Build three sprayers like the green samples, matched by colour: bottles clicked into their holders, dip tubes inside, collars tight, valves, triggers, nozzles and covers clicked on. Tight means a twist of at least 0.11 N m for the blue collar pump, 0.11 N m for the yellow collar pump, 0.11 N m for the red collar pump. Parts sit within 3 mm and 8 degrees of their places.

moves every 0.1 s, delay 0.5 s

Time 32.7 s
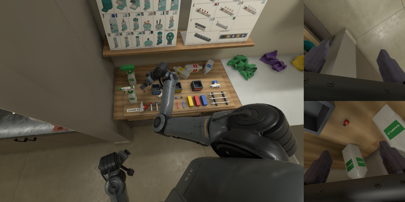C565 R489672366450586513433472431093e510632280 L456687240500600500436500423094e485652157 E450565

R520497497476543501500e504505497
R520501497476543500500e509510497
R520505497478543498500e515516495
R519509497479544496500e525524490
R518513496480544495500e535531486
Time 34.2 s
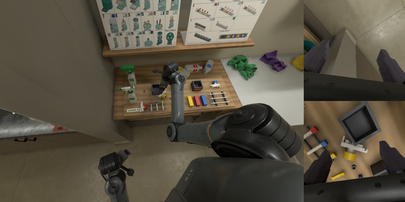C565 R519682361489599503542502591093e544650274 L456687241500600500436500423094e486652157 E450565

hold
R499503500
R498513500
R498522500500499500500
R500523500
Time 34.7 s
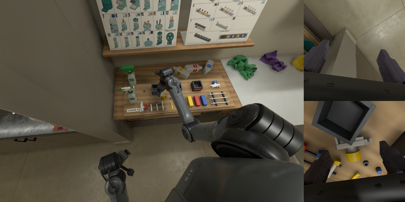C565 R521690359500600500568500573093e554651276 L456687240500600500436500423094e485652157 E450565

R501520500e508501500
R500516500
R500511500
R500505501
hold
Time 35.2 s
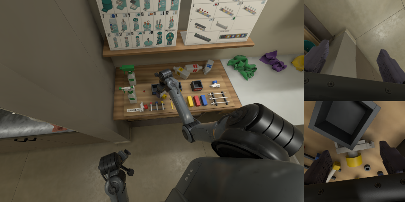C565 R521697359500600500567500574093e555651276 L456687240500600500436500423094e485652157 E450565

R500500500
R500500500500500500460
R499500500500500500460
R500500500500500500460
R500500500
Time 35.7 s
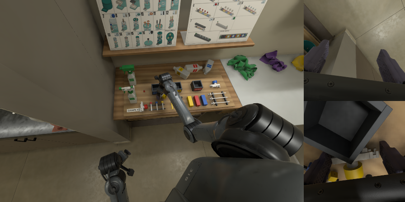C565 R521703359500600500567500574093e556651276 L456687241500600500436500423094e485652157 E450565

R500500500500500500490
R500500500500500500490
R500500500500500500490
hold
hold
hold
